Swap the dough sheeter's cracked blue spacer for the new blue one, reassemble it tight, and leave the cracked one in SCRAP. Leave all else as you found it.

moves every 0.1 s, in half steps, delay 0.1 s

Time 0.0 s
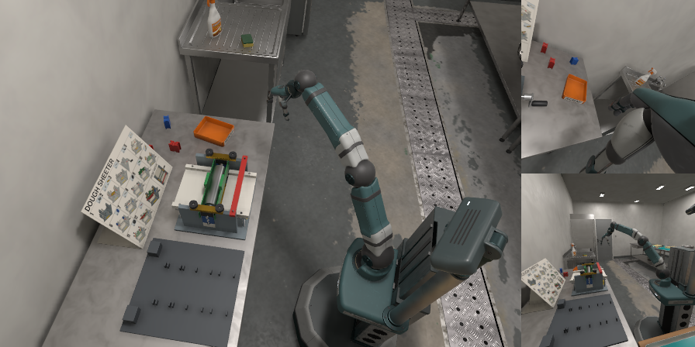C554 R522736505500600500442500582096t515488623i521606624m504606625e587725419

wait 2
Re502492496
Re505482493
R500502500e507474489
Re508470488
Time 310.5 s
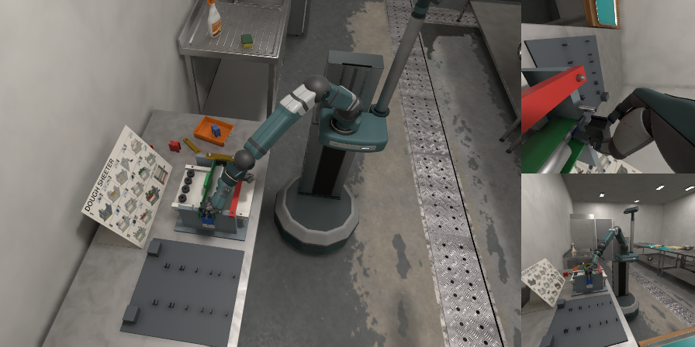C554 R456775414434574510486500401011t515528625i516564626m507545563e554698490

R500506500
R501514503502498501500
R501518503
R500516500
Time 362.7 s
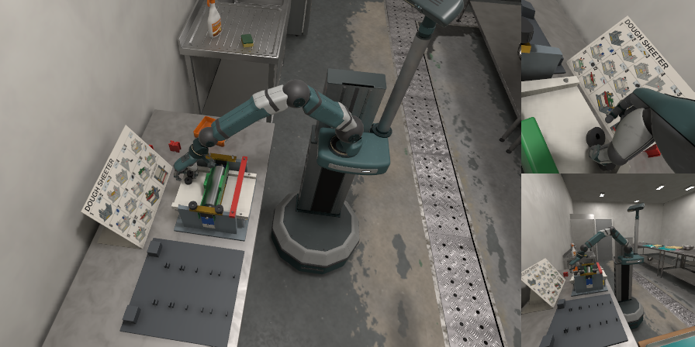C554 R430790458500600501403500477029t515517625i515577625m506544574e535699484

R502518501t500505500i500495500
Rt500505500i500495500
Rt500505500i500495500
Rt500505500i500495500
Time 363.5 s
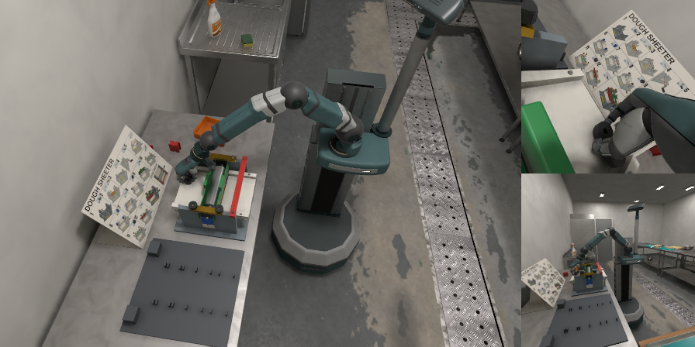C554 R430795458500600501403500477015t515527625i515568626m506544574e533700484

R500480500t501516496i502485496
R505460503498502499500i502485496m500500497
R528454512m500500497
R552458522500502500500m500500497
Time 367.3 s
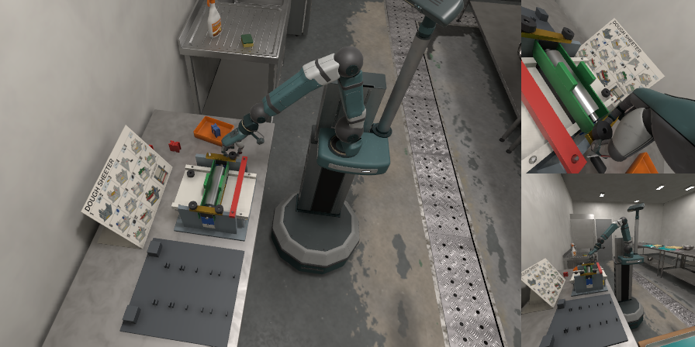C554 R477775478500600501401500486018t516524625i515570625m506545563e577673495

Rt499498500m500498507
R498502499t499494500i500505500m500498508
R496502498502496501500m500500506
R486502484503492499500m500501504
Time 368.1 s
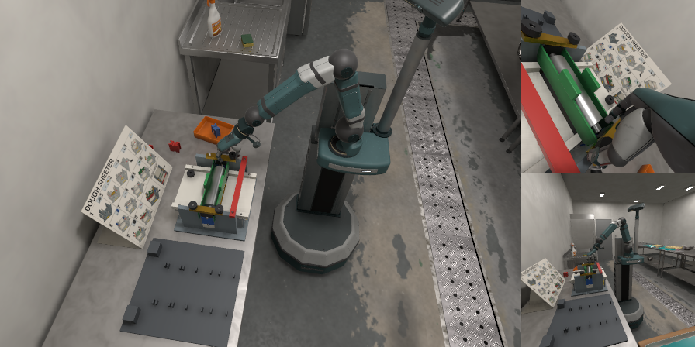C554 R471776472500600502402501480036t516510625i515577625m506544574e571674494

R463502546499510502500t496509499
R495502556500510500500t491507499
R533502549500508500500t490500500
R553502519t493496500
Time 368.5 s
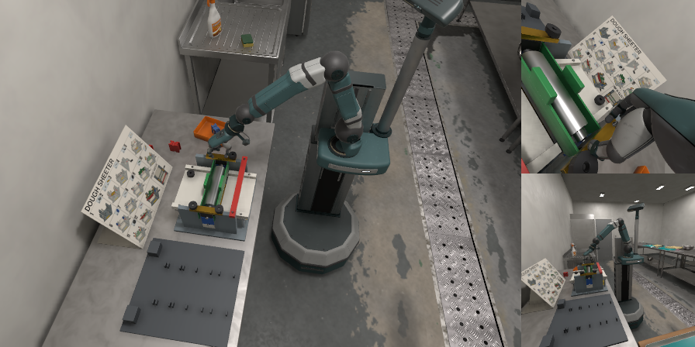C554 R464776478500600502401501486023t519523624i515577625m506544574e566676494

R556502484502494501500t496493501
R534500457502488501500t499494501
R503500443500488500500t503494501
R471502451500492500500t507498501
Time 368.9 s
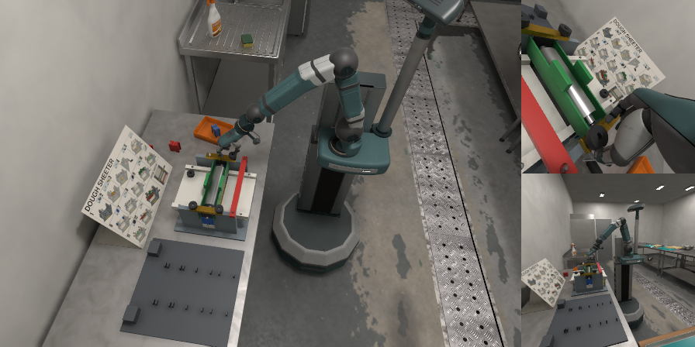C554 R473776479500600502401500484027t508519624i515577625m506544574e573674495

R447502477500498500500t509504500
R444500512500506500500t507511500
R461500545499512502500t500515499
R493500557499512502500t493514499
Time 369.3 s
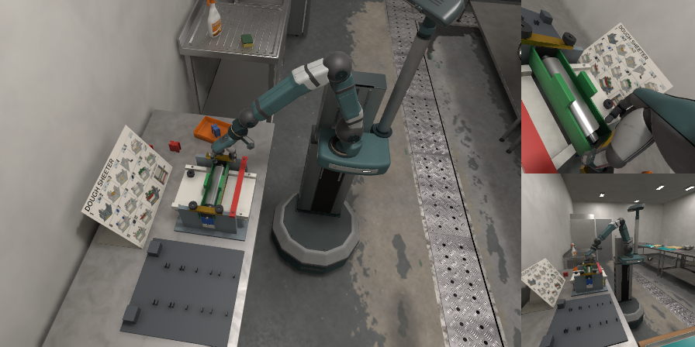C554 R466776472501600502402501481039t524507624i515577625m506544574e567676493

R530502550500508500500t489506500
R553504519502500501500t491499500
R557504482502494501500t494494501
R537502456500490500500t497492501
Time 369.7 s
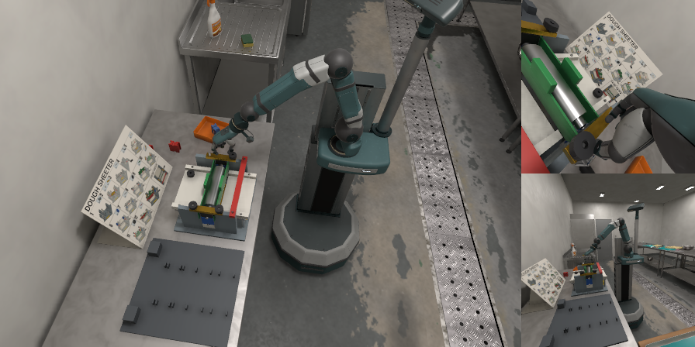C554 R469776481500600502401500487020t514526623i515577625m506544574e570675495

R504502441500488500500t504491502
R472502449500490500500t509496501
R447502477500498500500t512504501
R444502512500506500500t508510500
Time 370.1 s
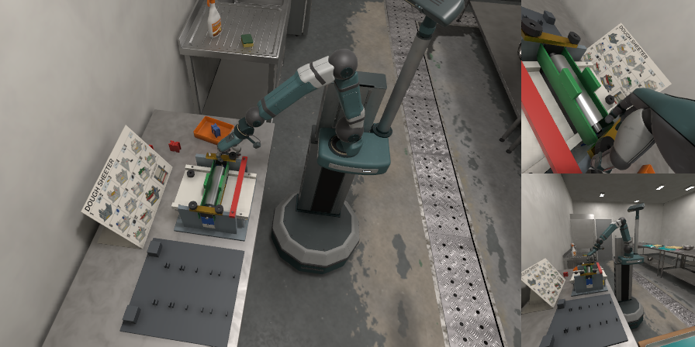C554 R472776472500600502402500480040t510506624i515577625m506544574e571674493

R460500547499512502500t502514500
R493500557499512502500t494512500
R532502551500508500500t492503500
R555504520t490496500
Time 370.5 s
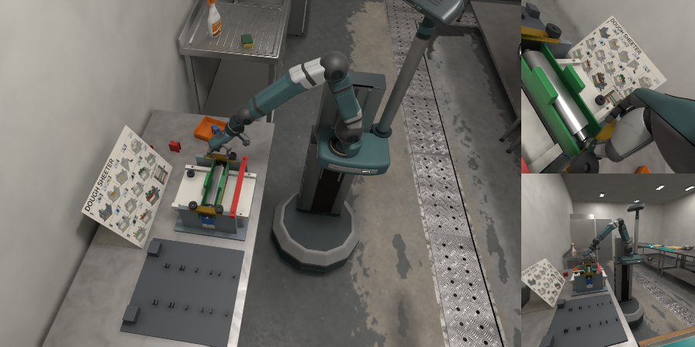C554 R464776478500600501401500486022t524524624i515577625m506544574e566676494

R557504482502494501500t494491501
R535502455502488501500t497489501
R506502440500486500500t504490501
R472502449t509496501
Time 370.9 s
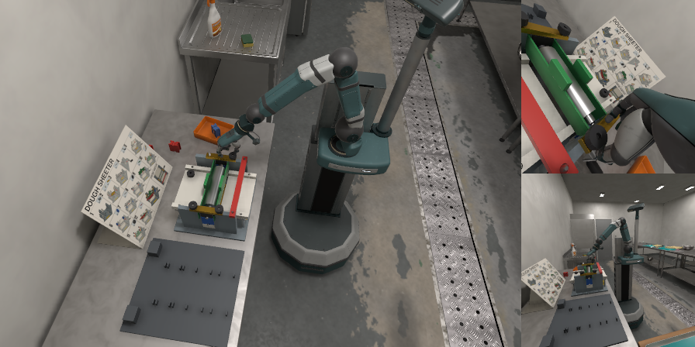C554 R473776478500600502401500484029t506517623i515577625m506544574e573674495

R447502477t511503501
R446502513500504500500t507508501
R462500548500510500500t501512500
R494498558500512500500t495510500
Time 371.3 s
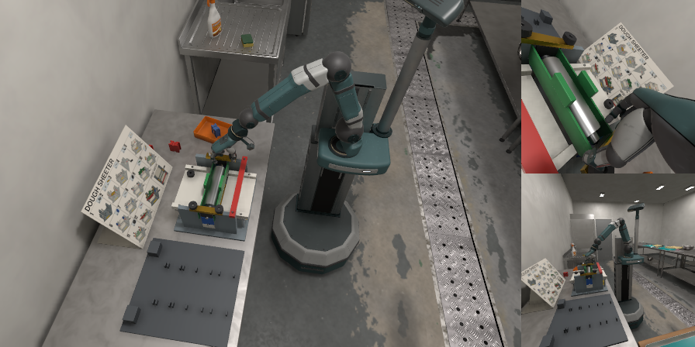C554 R466777472500600502402500481037t523508625i515577625m506544574e566676493

R530502550500510500500t490505500
R554504522500502500500t490497500
R558504483502494501500t494491500
R538502461502490501500t498489500
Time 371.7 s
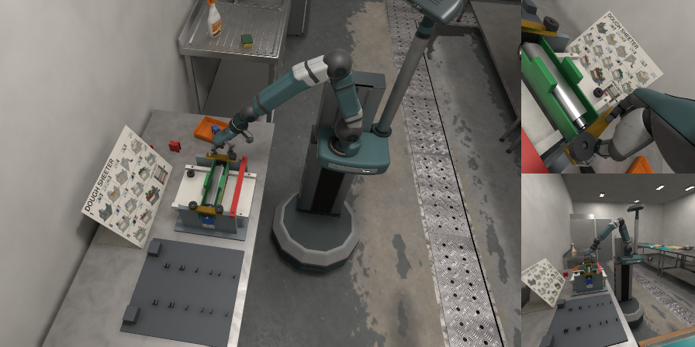C554 R469777481500600501401501488020t515526624i515577625m506544574e570675495

R506502458500490500500t505490501
R477502458500492500500t508495501
R460500456500494500500t508501501
R482500461500494500500t508509501
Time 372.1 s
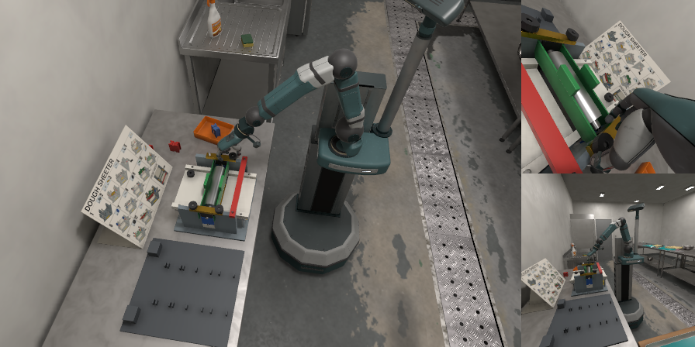C554 R472777474500600502402500481040t509506624i515577625m506544574e571674494

R530500473499494502500t507515500
R557500516499502502500t502510500
R542496567499514502500t499504500
R502498573500516500500t498501500
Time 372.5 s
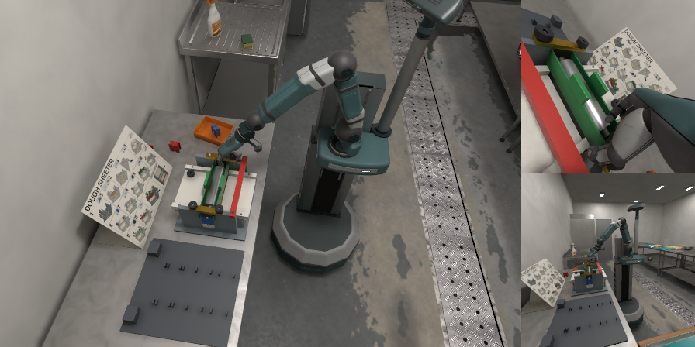C554 R475777470499600502402500478031t518515624i515577625m506544574e574674493

R467502537501510498500
R462502496501500498500t499499500
R480500469500494500500
R483500455500490500500t501505500
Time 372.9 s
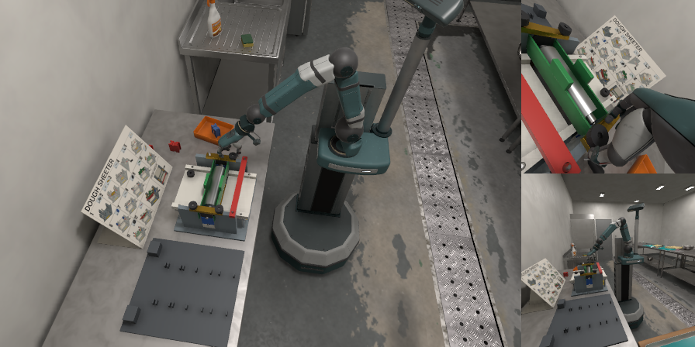C554 R473777478500600502401500485034t515511624i515577625m506544574e572674495

R468500449500490500500t504509500
R484500458500492500500t506514500
R528500472499494502500t508522500
R554500513499502502500t504516499
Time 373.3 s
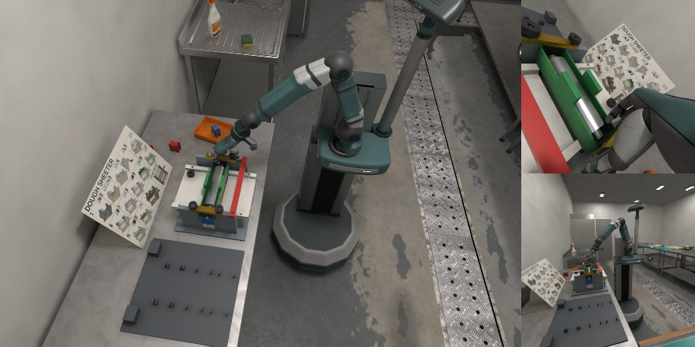C554 R469777470500600502402501478038t514508624i515577625m506544574e569675493

R543496565499514502500t500502500
R504500574500516500500t498496500
R466504539
R462502496501500498500t499496500
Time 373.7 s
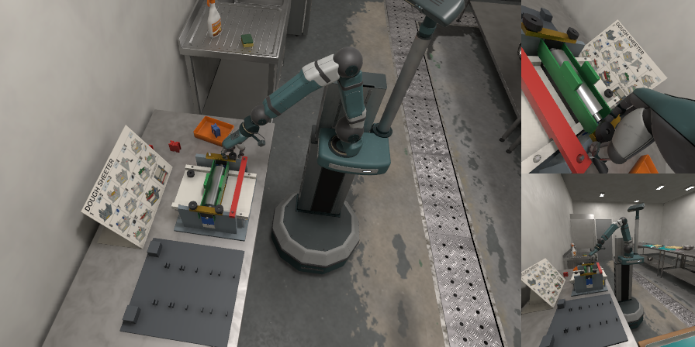C554 R477777477499600501401499483025t517521624i515577625m506544574e576673495

R478500468500494500500
R492500464500492500500t501504500
Rt506508501
R497500489t512512501
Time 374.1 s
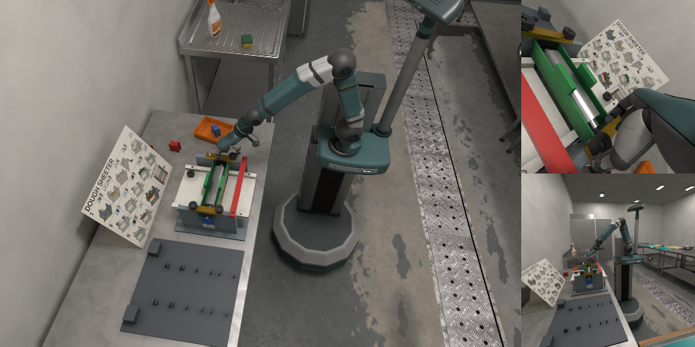C554 R472777475500600502402500482039t505507623i515577625m506544574e571674494

R497500492t516515501
Rt519517501
Rt521519500
R490500488499500502500t523521500
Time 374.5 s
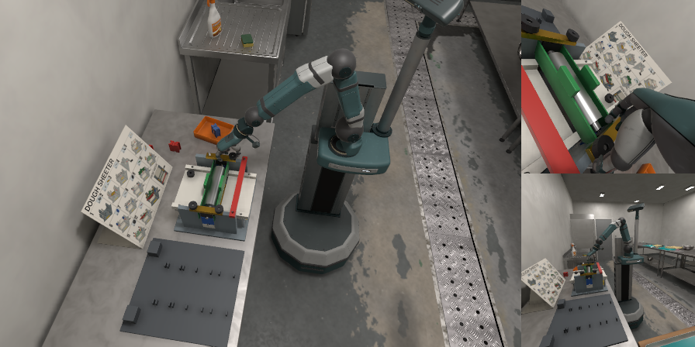C554 R472777474500600502402500481039t503506623i515577625m506544574e571674494

R472500472499496502500t525523499
R475500466500494500500t515522497
R524502481t498501500
R561498509t490491501
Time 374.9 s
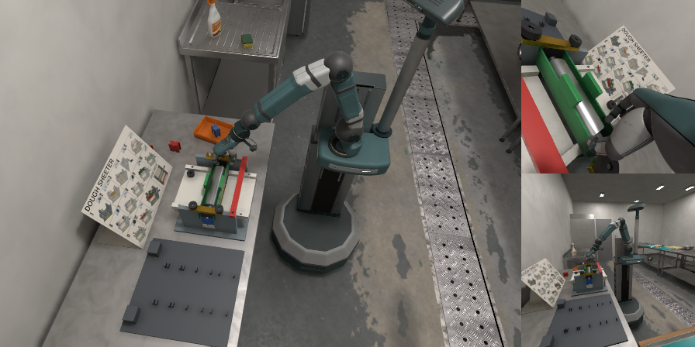C554 R469777470499600502402500478021t526525623i515577625m506544574e568675492

R550496555499510502500t488488502
R509500577500518500500t492492501
R472502549
R461502505501502498500
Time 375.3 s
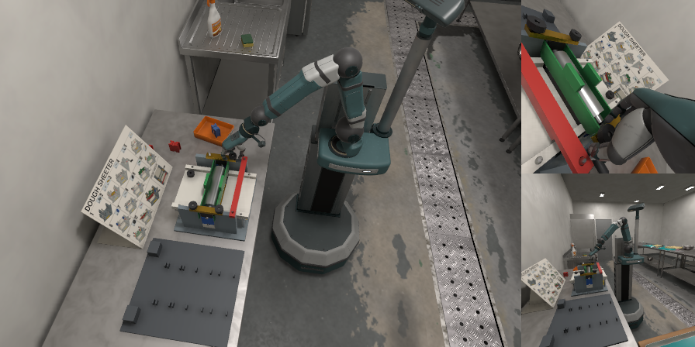C554 R477777477499600502401499484028t517518624i515577625m506544574e576673495

R475500471500494500500t499499500
R489500456500490500500
R490500450500490500500t505508500
R487500455500492500500t512512501
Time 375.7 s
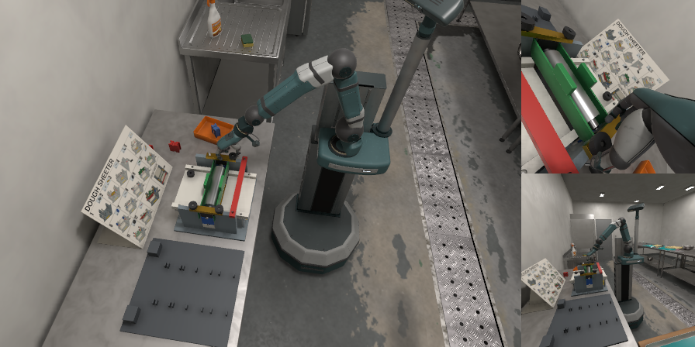C554 R472777475500600502402500482039t505507623i515577625m506544574e571674494

R490500468499496502500t517518501
hold
Rt501501500
R502498501t498497500
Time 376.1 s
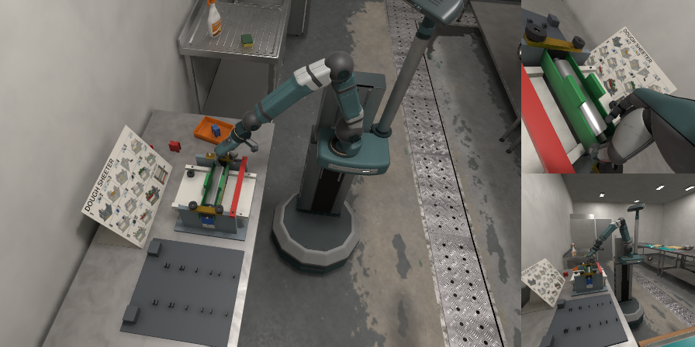C554 R470777469500600502403500478026t518519624i515577625m506544574e569675492

Rt497496500
hold
R499500502
hold
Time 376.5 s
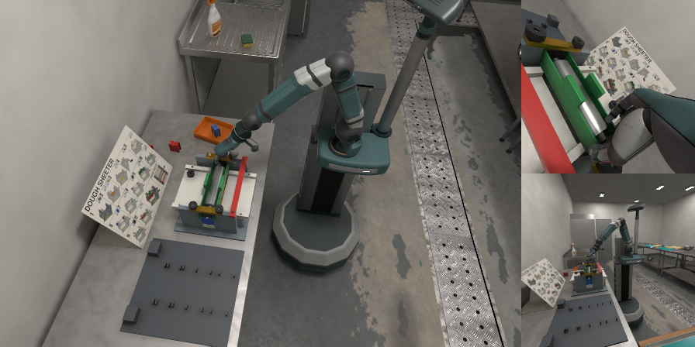C554 R470777469500600502402500478029t516517624i515577625m506544574e570675493

hold
hold
R479500501
R455502499500502500500
R429502497
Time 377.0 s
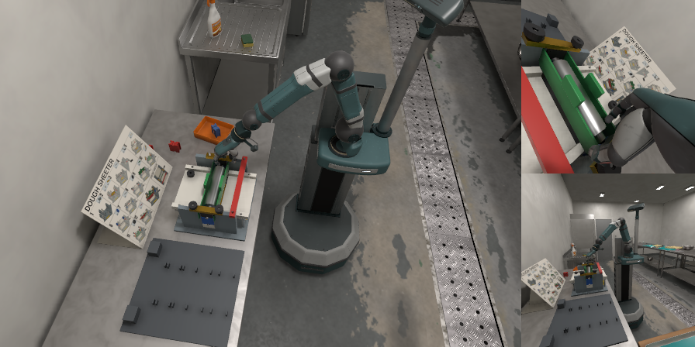C554 R470777469500600502402500478030t516516624i515577625m506544574e568675492

R411502497500504500500
R404502497
R401502496499504502500
R405502496
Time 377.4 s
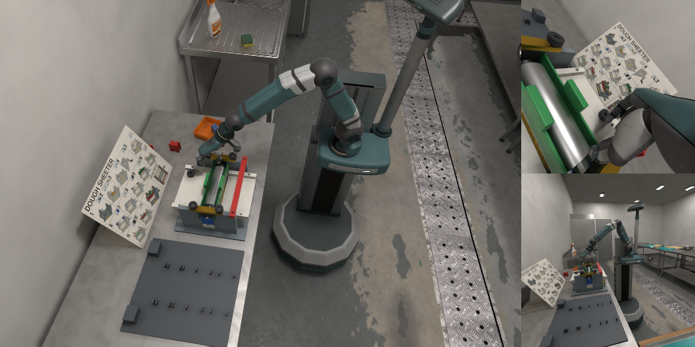C554 R455777468500600502402501480030t516516624i515577625m506544574e555682491

R412506495499502502500
R434518497
R455532499
R478540500
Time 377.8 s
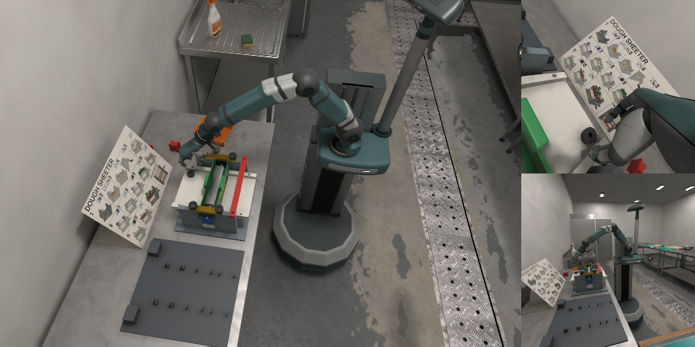C554 R435779467500600501402500482030t516516624i515577625m506544574e542691489

R493538501
R500524500
R502508501500500500500
hold
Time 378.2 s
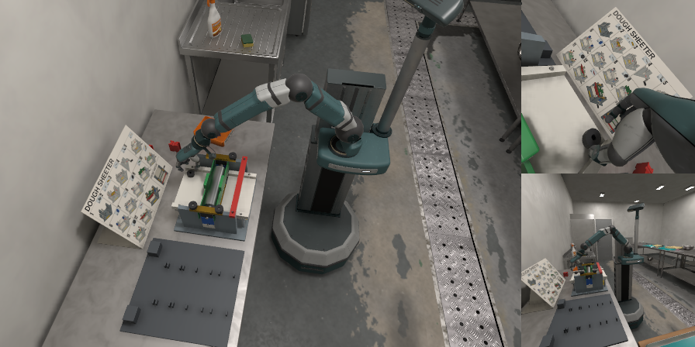C554 R431786467500600502402500482030t516516624i515577625m506544574e537695488

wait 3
R501500498
hold
R501500498
hold
hold
R502518501
R502536501t500505500i500496500
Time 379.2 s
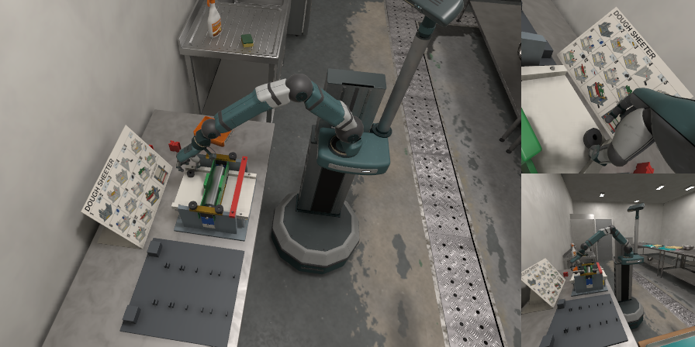C554 R431787467500600501402500482030t516516624i515577625m506544574e537695488

R500542500
R501532498i500495500
R503518499t500504500i500496500
Ri500496500
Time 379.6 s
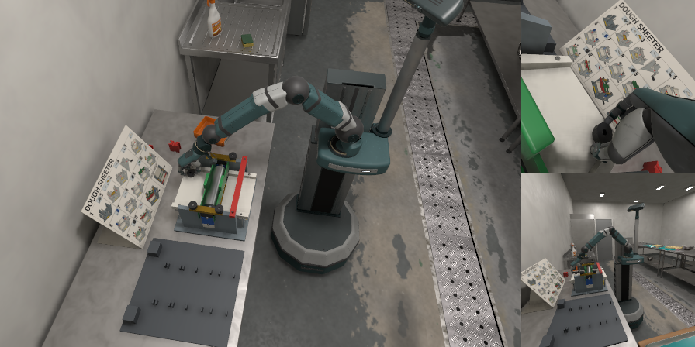C554 R432795467500600501402500482023t516521624i515573625m506544574e535698488

Rt499503500i499496500
Rt499503500i499496500
Rt500504500i500496500
Rt500504500i500495500
